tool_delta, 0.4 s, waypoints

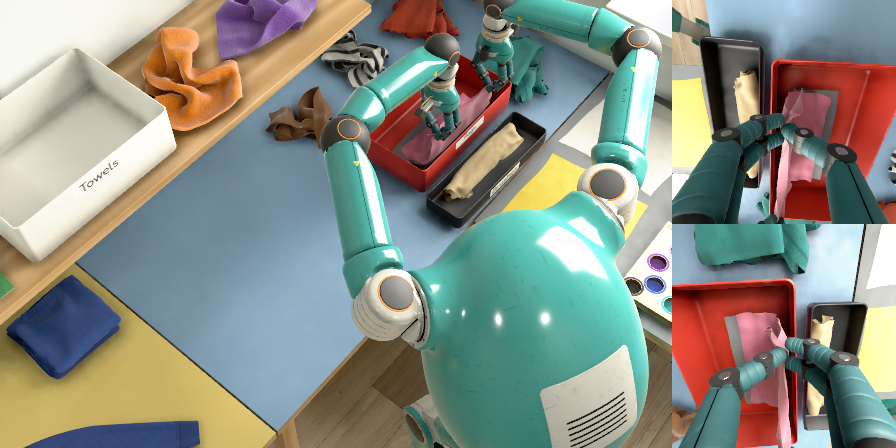R 300 1477 1414, 2 100 -3, 76 -3 -65, 0, tips 0 -6 143, 12 9 145, -12 7 145. L 170 1469 1269, 3 100 -2, -76 3 65, 0, tips 0 7 144, 12 -8 146, -12 -6 146. Base. Camera 1614, -3 82 57, 100 4 0

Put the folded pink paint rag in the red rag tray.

R500499522499501501500t500505497i500495498m500495498 L502502523t500493497i500506497m500506497
